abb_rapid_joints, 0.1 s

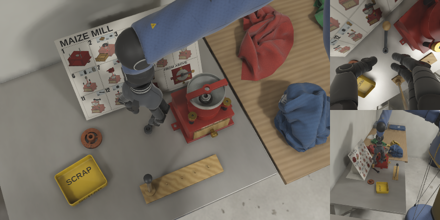R joints 106 27 -121 113 -63 4 -45, 676 -101 139, -1 0 -100, -79 -61 1, 37, tips 0 -32 177, 15 27 178, -15 27 178. Torso joints 768. Base. Camera 249 66 1213, 35 -19 -92, -50 -86 -1
MoveAbsJ [105.6,27.4,-121.5,113.0,-62.9,4.1,-45.1], vmax, fine, tool0;
g_MoveTo 37.1;
Set_thumb [0.0,-32.3,176.5];
Set_index [15.2,27.3,178.2];
Set_middle [-15.2,27.3,178.1];
Set_torso [767.8];
Set_base [0.0,0.0,0.0];

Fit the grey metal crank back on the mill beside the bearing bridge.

MoveAbsJ [103.2,27.1,-122.8,112.1,-60.8,1.5,-46.0], vmax, fine, tool0;
g_MoveTo 30.4;
Set_thumb [0.0,-30.3,176.5];
Set_index [15.2,26.2,178.2];
Set_middle [-15.2,26.3,178.1];
